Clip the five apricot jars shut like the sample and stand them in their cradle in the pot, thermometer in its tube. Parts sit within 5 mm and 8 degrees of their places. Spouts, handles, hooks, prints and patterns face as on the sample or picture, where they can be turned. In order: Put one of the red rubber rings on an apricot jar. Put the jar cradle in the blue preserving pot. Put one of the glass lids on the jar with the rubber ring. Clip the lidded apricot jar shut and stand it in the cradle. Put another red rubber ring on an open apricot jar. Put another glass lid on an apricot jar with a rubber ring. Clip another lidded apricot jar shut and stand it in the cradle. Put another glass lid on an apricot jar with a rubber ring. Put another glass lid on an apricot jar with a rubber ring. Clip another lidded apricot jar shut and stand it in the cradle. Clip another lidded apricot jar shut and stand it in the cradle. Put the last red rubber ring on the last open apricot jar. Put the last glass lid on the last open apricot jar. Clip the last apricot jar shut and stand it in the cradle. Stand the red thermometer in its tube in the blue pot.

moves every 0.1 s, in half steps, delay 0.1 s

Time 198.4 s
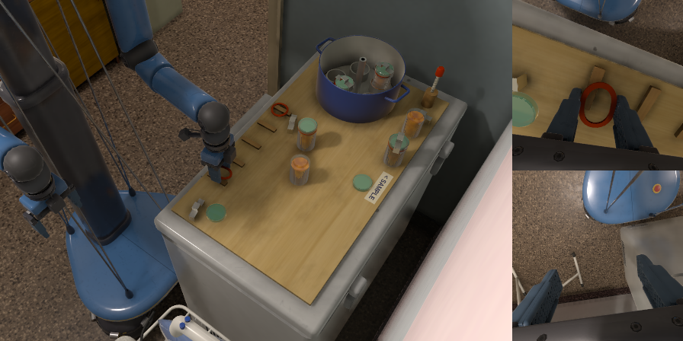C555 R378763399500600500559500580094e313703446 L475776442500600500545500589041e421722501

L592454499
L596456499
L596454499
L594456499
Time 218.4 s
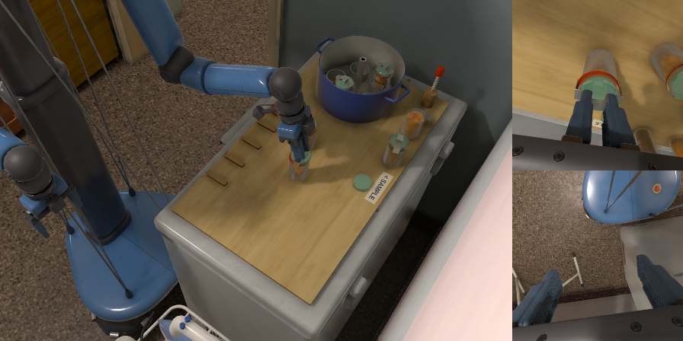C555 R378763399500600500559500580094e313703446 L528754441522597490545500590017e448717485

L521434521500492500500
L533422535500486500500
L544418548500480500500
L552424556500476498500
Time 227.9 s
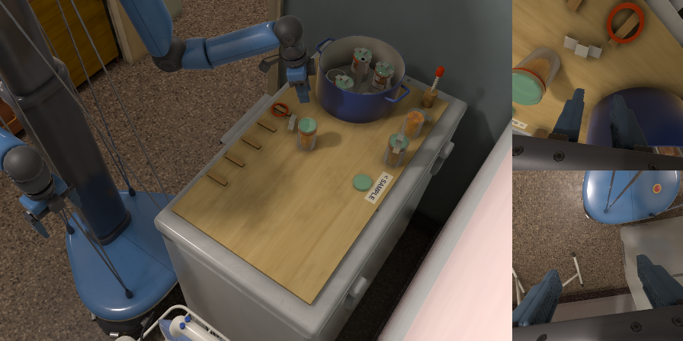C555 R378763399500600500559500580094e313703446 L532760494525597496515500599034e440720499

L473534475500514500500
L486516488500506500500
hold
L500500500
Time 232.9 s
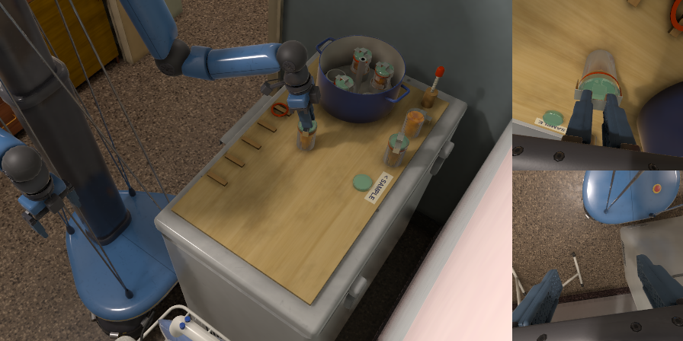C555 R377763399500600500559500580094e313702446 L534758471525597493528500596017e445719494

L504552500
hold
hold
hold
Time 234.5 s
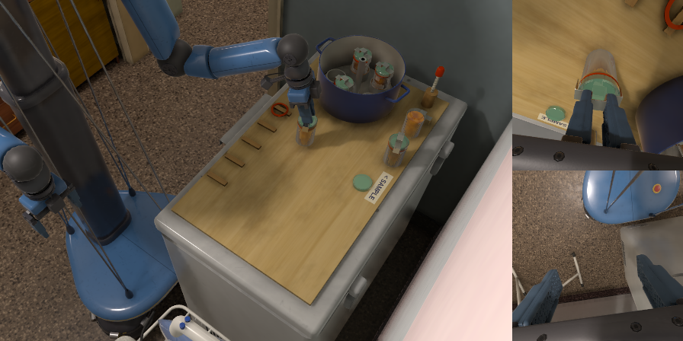C555 R378763399500600500559500580094e313703446 L534754471523597493528500596017e446719493

hold
hold
hold
L500480502
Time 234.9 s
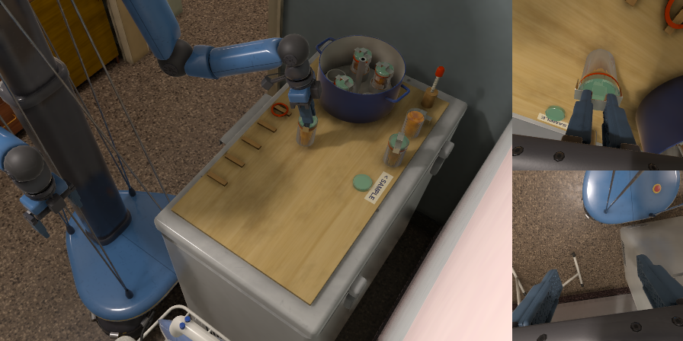C555 R378763399500600500559500580094e313703446 L534754471523597493528500596017e446719493

L504458510500496500500
L515440529500486500500
L524428551500476498500
L530424565500470498500
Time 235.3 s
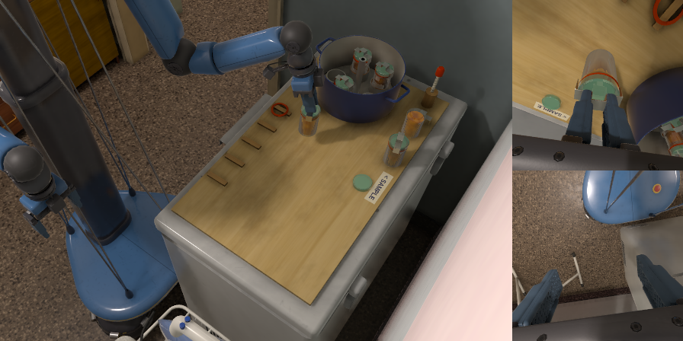C555 R378763399500600500559500580094e313703446 L536744475524597495521500598017e449718493

L534426573500466496500
L537428577500462490500
L537434581500462486500
L539452587500458490500
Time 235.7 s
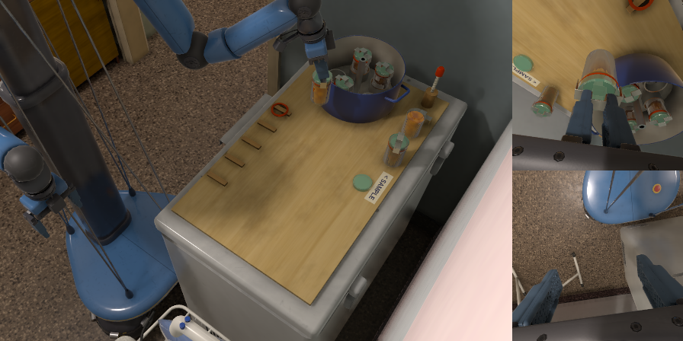C555 R378763399500600500559500580094e313703446 L544728491529596502495500600017e458715496

L541474595500454496500
L543490599500454502500
L543504599498454506500
L539524593498456506500
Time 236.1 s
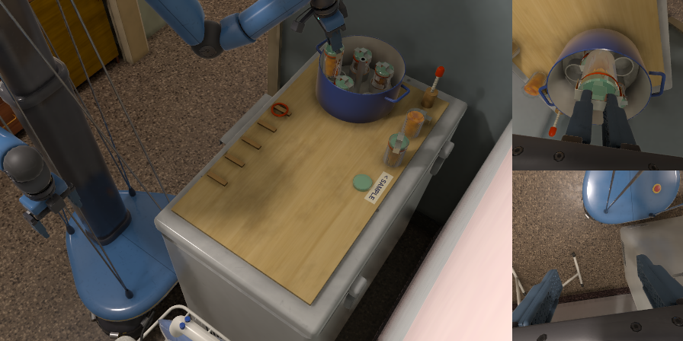C555 R378763399500600500559500580094e313703446 L553724512528595511462500592017e467710501

L533546583500460504500
L526568563500468500500
L517578543500478498500
L507568524500488500500
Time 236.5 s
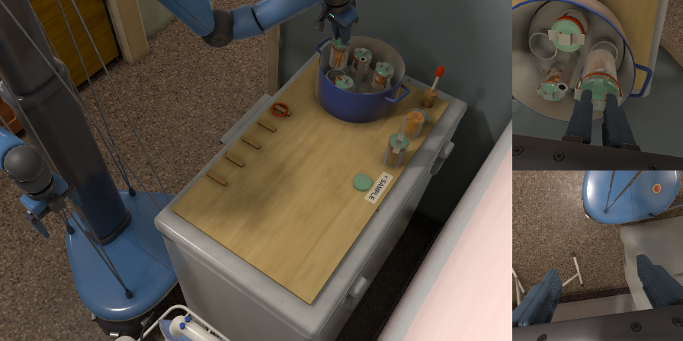C555 R378763399500600500559500580094e313703446 L560736529522596517438500578017e473706507

L504546510500494500500
L502522504
L500506500
hold
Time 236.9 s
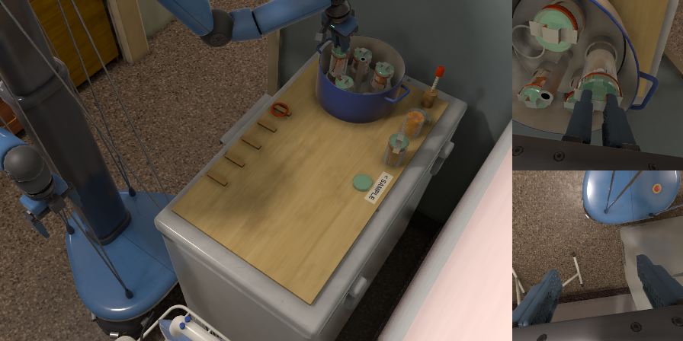C555 R378763399500600500559500580094e313703446 L562744532521596518434500575017e472707508

hold
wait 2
L498510500502500500500
L498524500
L500532500
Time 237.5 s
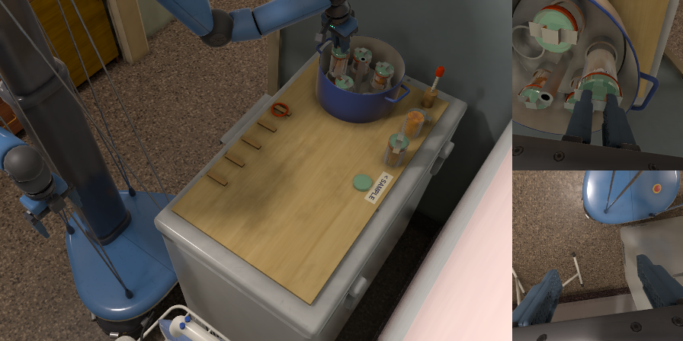C555 R378763399500600500559500580094e313703446 L561745532521596519434500575017e472707508

L500532500
L498530500
L498526500
L498522500
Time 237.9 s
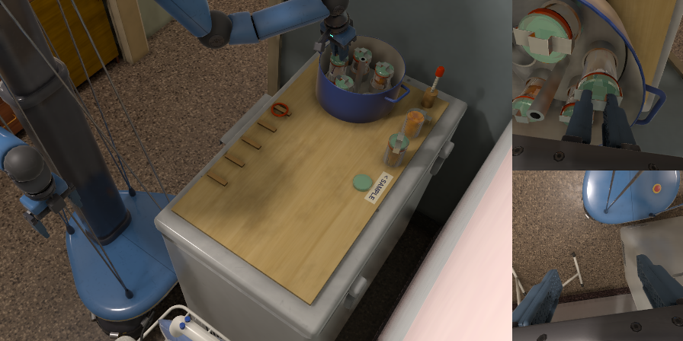C555 R378763399500600500559500580094e313703446 L562753532521596519434500575017e471708507

L500516500
L500508500
hold
hold
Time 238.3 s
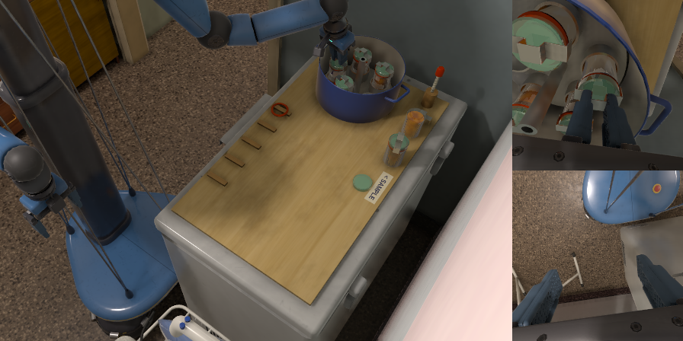C555 R378763399500600500559500580094e313702446 L562757532521596519434500575017e471708507

L500500500500500500517
L500498500
hold
hold
hold
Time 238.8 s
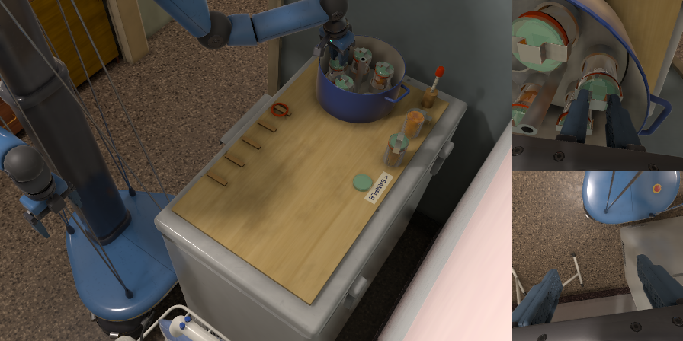C555 R378763399500600500559500580094e313703446 L562757532521596519434500575032e471708507

hold
hold
L500480500500500500530
L498460498
L494442494
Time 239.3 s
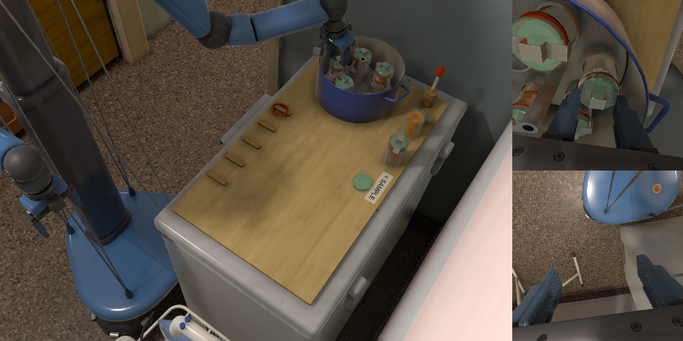C555 R378763399500600500559500580094e313703446 L561755532521596519434500575049e471708507

L484438485500504502500
L467458465498510502500
L448486444496516504500
L434504432498520504500
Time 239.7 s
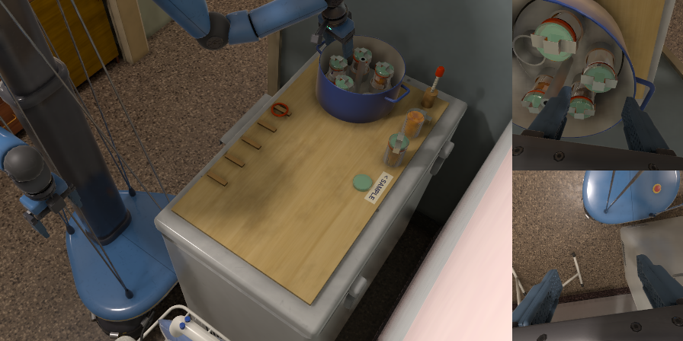C555 R378763399500600500559500580094e313703446 L558744528521596517437500578064e469709506

L428512426498524504500
L425518421496524506500
L427520422496524506500
L427522422498524506500
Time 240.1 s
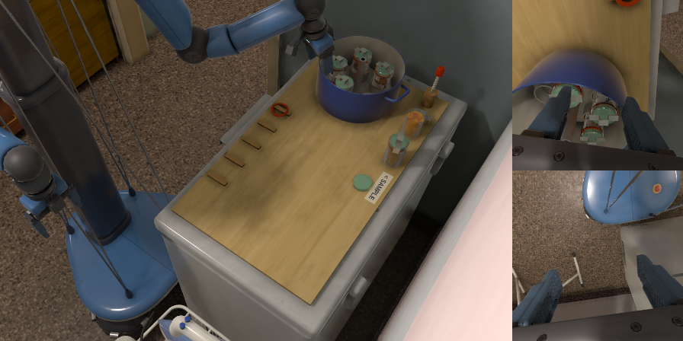C555 R378763399500600500559500580094e313703446 L543746512521597512451500587064e455716501

L427524424498522506500
L425524423498522508500
L425524423498524506500
L427522424498524506500
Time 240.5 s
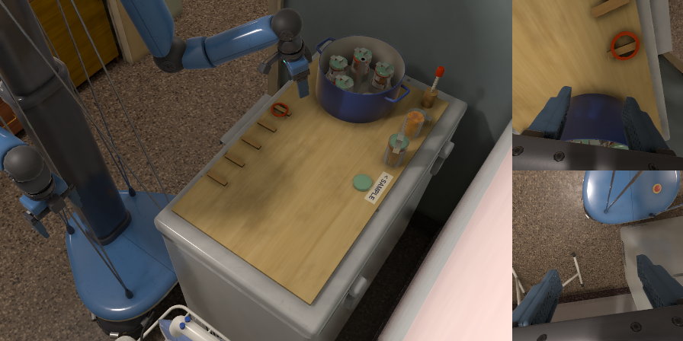C555 R378763399500600500559500580094e313703446 L526750495518598507467499594064e441720498

L427522424498524506500
L427522424498524506500
L427524424498522506500
L427524424498522508500
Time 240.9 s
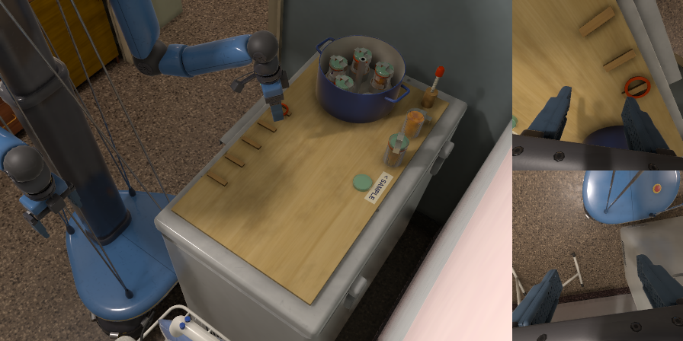C555 R378763399500600500559500580094e313703446 L510755478515599503485499599064e428722498

L427522424498524508500
L426522426500524506500
L427522424500522506500
L427522424498522506500
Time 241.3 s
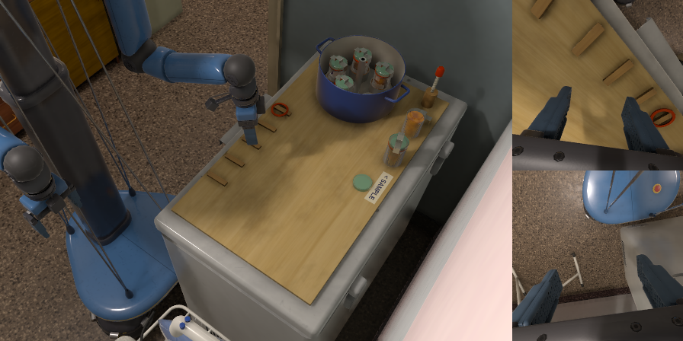C555 R378763399500600500559500580094e313703446 L493760461511599501503499600064e421722501

L427522424498524506500
L427524424500524508500
L427524424500522508500
L427522424500522506500
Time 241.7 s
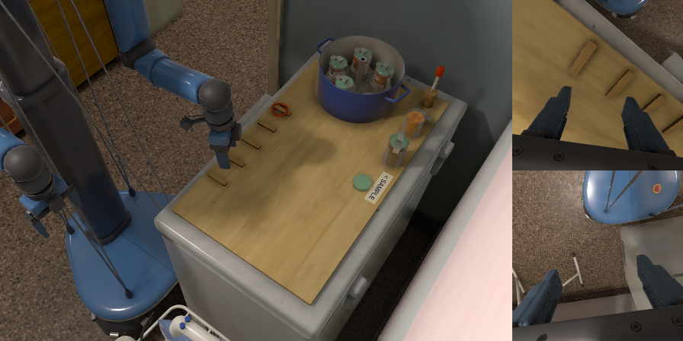C555 R378763399500600500559500580094e313703446 L477765445507600499520499598064e420722503

L429522424500524506500
L430520426502522506500
L434520430502520506500
L448514444500516504500
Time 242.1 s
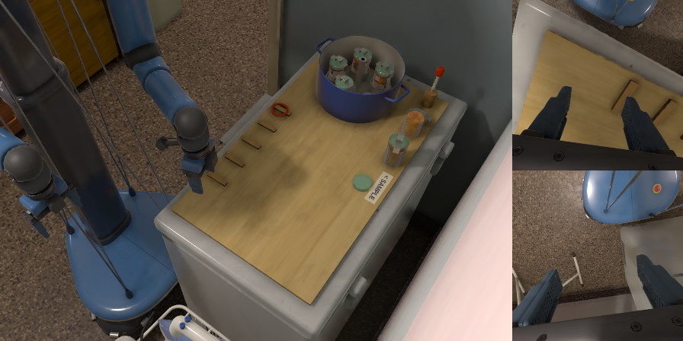C555 R378763399500600500559500580094e313703446 L461770429503600500537499593064e423722499

L465510463500510504500
L485504481
L496502494498502502500
hold
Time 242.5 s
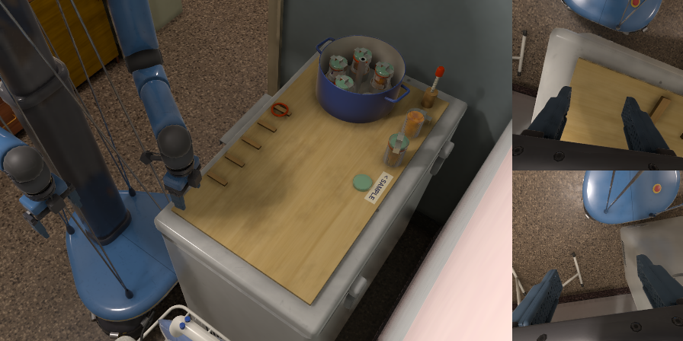C555 R378763398500600500559500580094e313703446 L453773420500600501544499590064e425722494

hold
hold
B500503500
B500510500
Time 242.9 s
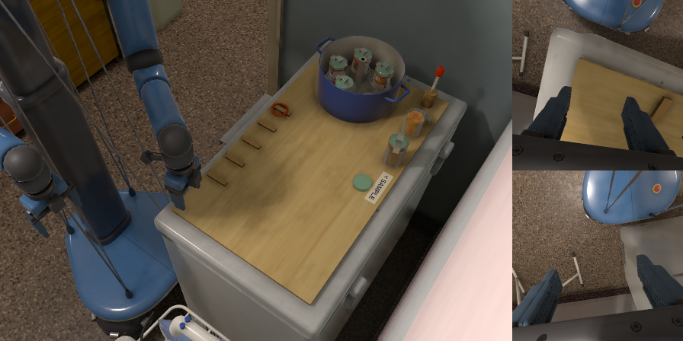C555 R378763399500600500559500580094e313703446 L453773420500600500545500589064e425722495

B500518500
L504498504500500500500 B500525500
B501532500
L504500506 B501538500
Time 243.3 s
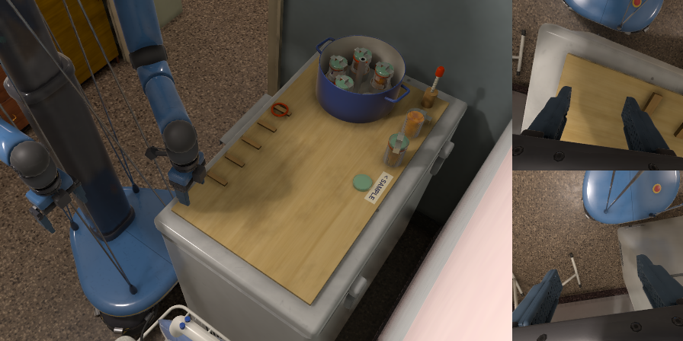C555 R381764403500600500559500580094e317703452 L457773425500600500545499589064e429722500

B500543500
B500547499
B500550499
B500553500
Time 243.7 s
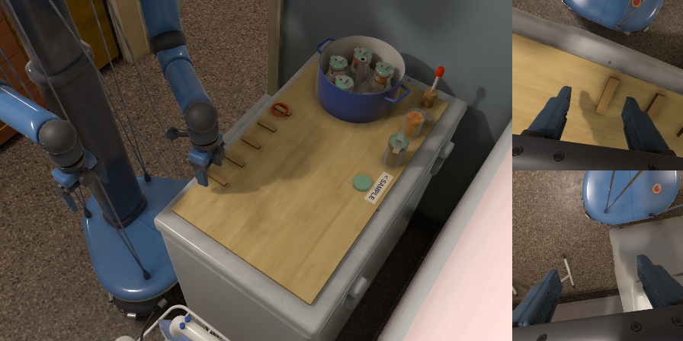C555 R393763419500600500559500580094e328703466 L468773440500600500545500589064e440722515

B500556500
B501558500
B501559500
B501558500
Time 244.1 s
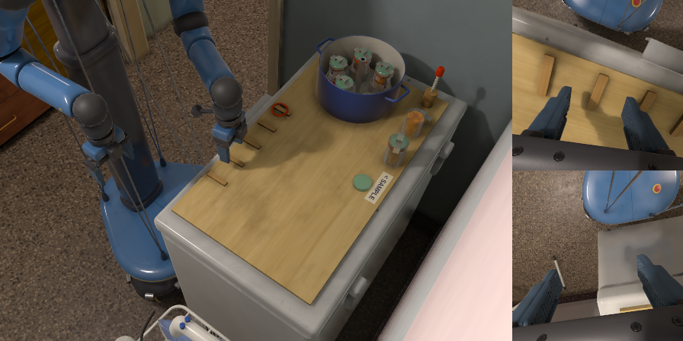C555 R407763438500600500560500580094e343703486 L483773460500600500545500589064e455722534

B500556499
B500554500
B500551500
B500547500
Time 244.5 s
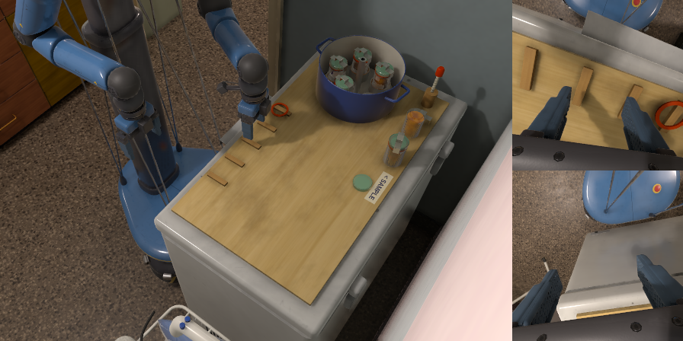C555 R423763459500600500560500580094e358703506 L498773480500600500545500589064e470722554

B500542499
B501537500
B501531500
B500525500
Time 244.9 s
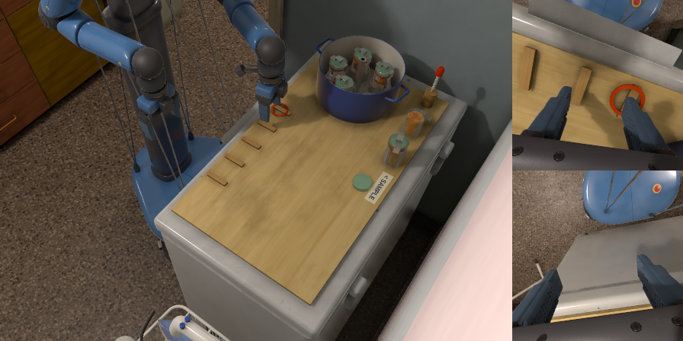C555 R434763474500600500560500580094e370703521 L510773496500600500545500589064e481722570

B500518500
B500511500
hold
hold
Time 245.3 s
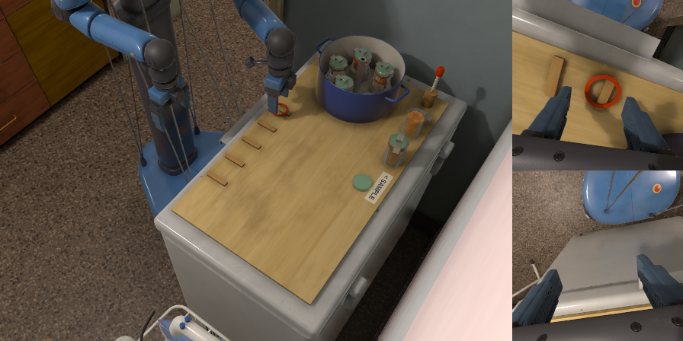C555 R440763481500600500560500580094e375703528 L515773502500600500545500589064e486722576

hold
hold
hold
hold
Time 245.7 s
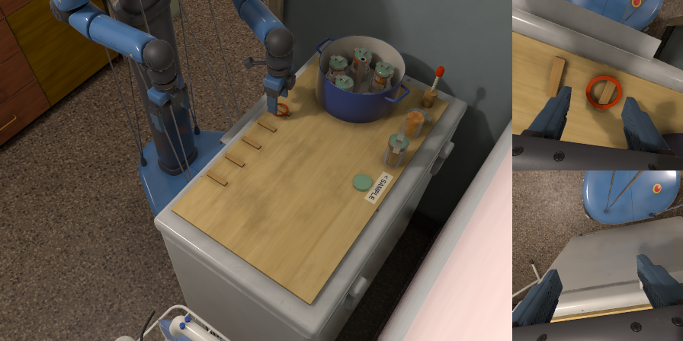C555 R439764480500600500560500580094e375703528 L514773502500600500545500589064e486722576

L506514508
L508530512
L508538510
L504538506
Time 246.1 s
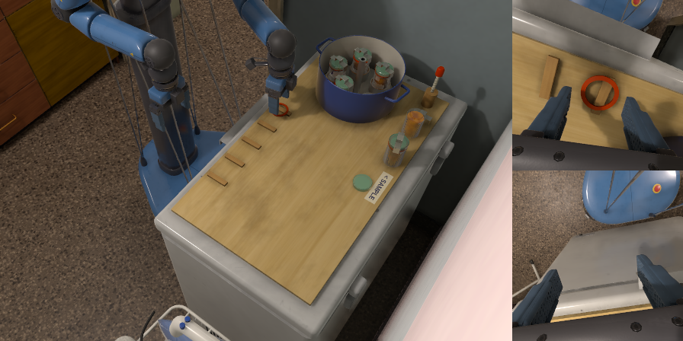C555 R439763481500600500560500580094e375703528 L516776503500600500545500589064e486722577

L502532504
L502522502
L500512502
L500502500
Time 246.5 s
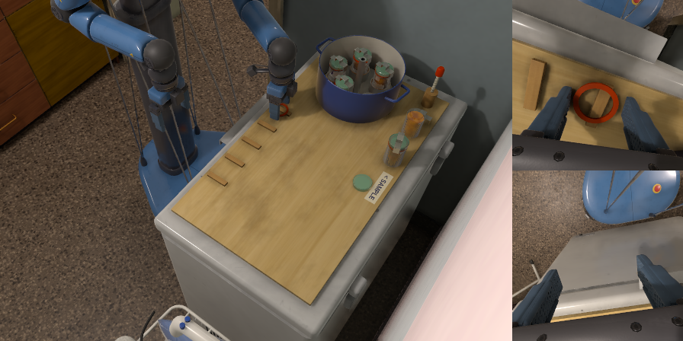C555 R439763481500600500560500580094e375703528 L516783504500600500545500589064e486722578

hold
hold
L500500500500498500476
hold
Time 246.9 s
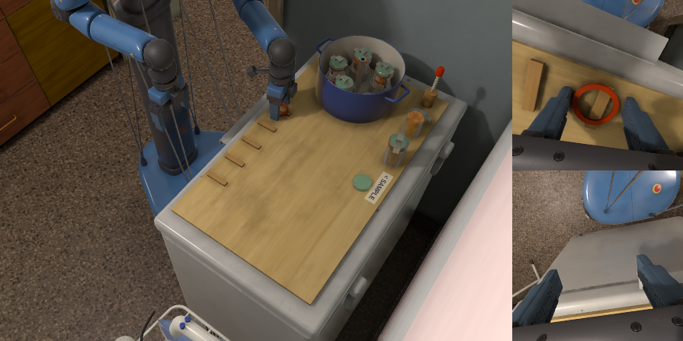C555 R439763481500600500560500580094e375703528 L516783504500600500545500589064e486722578

hold
hold
hold
hold
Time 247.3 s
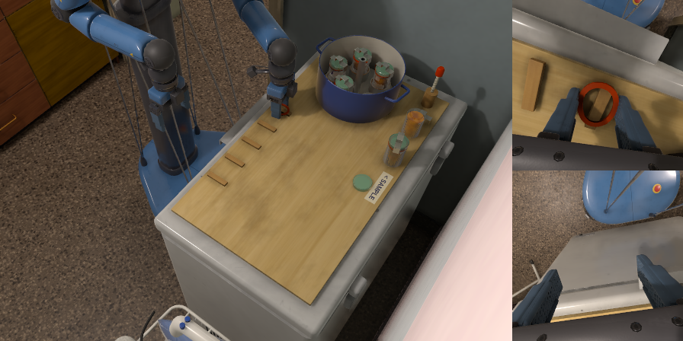C555 R439763481500600500560500580094e375703528 L516783504500600500544500590041e486722578

hold
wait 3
L502482500
L506460498500502500500
L520436495
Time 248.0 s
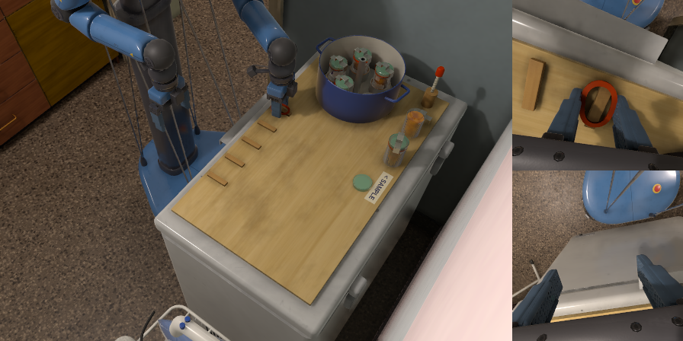C555 R439763481500600500560500580094e375703528 L516782504500600500544500590040e486722578

L536420491500502500500
L550414488498502498500
L561414484498504496500
L565414482492504488500
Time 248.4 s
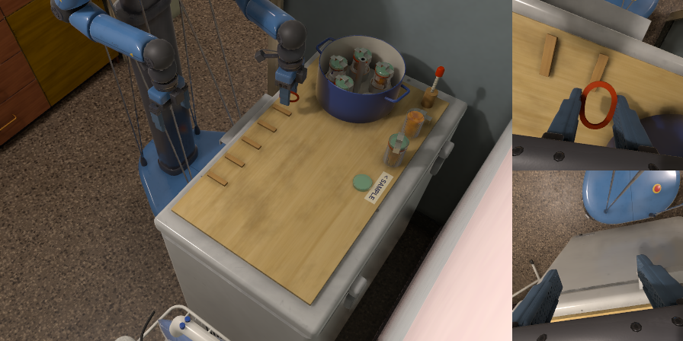C555 R439763481500600500560500580094e375703528 L524765503501600499546501589040e488722574

L569416482487502478500
L575424482487502476500
L581430480491504478500
L587438479495504482500
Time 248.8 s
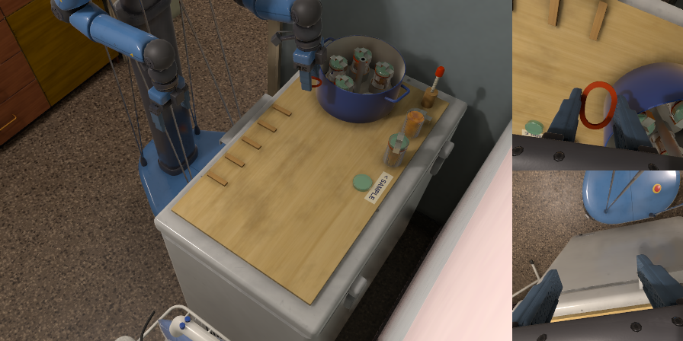C555 R439763481500600500560500580094e375703528 L539747499514599491548502588040e493721567

L591442477494504488500
L591444477494504490500
L591446479494504490500
L589444481496504492500
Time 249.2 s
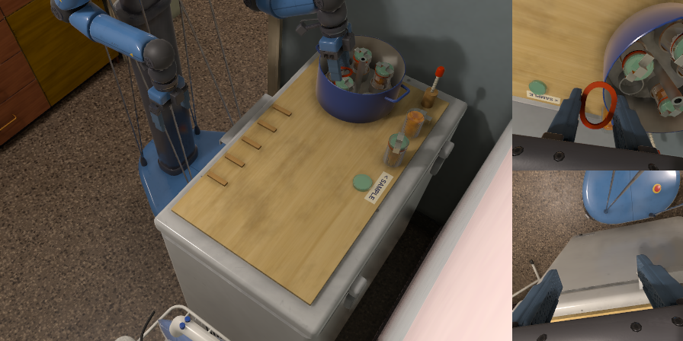C555 R439763481500600500560500580094e375703528 L558734494523596486551500586040e502717558

L587444481498506496500
L587444479498506498500
L589444479498504498500
L589444479500504498500
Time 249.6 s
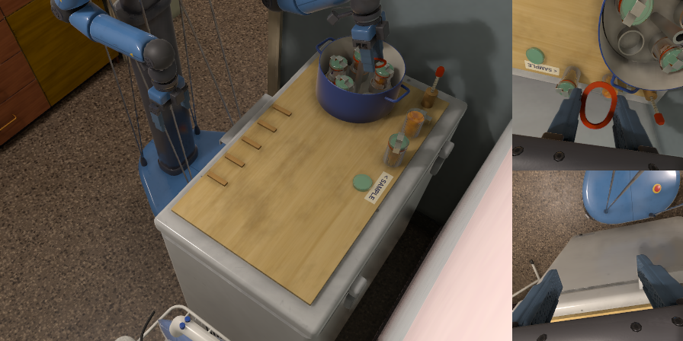C555 R439763481500600500560500580094e375703528 L578722489526595483555500584040e516710548

L587446479502504500500
L587444481504504504500
L583446482506504508500
L572452486510504514500
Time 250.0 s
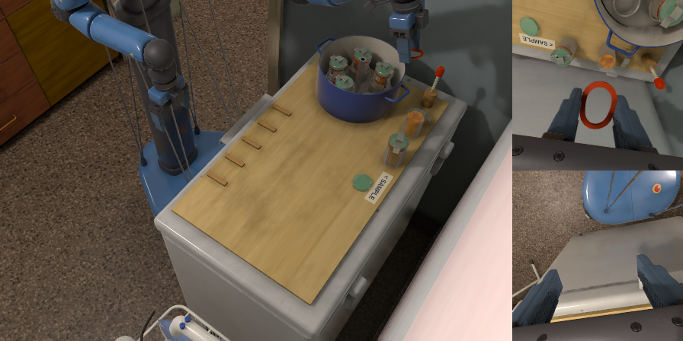C555 R439763481500600500560500580094e375702528 L598710485524596483557500582040e532696539

L560460490513504520500
L540470493515502520500
L524480497513502518500
L508490498508502510500
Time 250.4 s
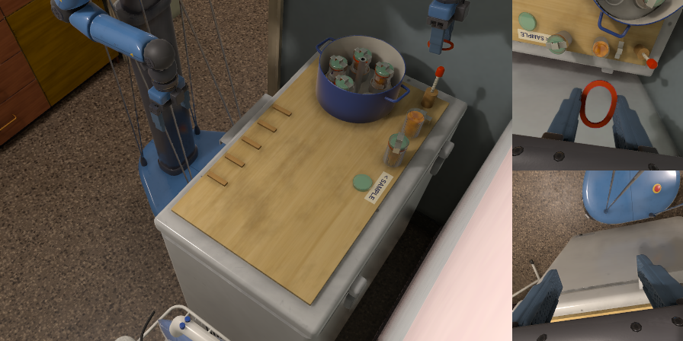C555 R439763481500600500560500580094e375702528 L611701482510599492559500581040e547675532

L500496500
L498500502500500500500
hold
L500500500
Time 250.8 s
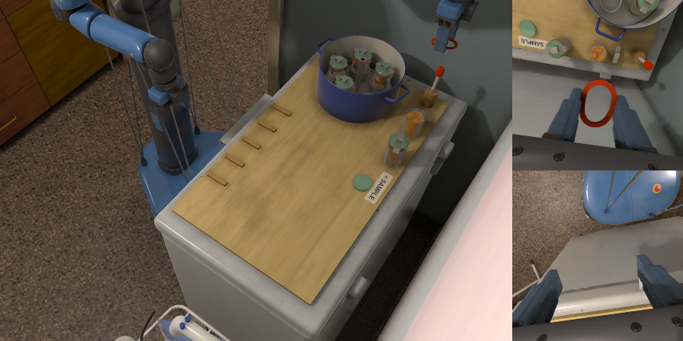C555 R439763481500600500560500580094e375703528 L612700482506600496560500580040e550669531

hold
hold
hold
L498500498
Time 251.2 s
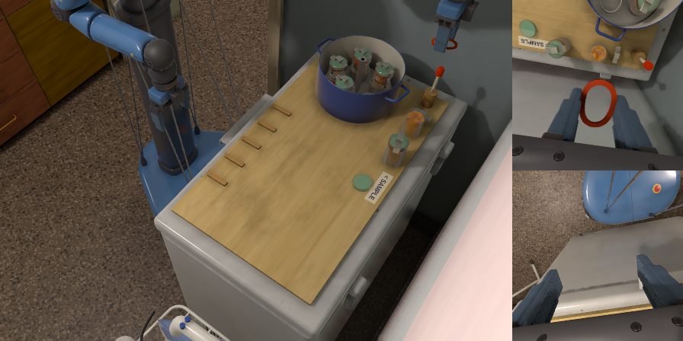C555 R439763481500600500560500580094e375703528 L612700482505600496560500580040e550669531

hold
hold
hold
R500502500 L500502500
R500508500e500510500 L500508500e500508500
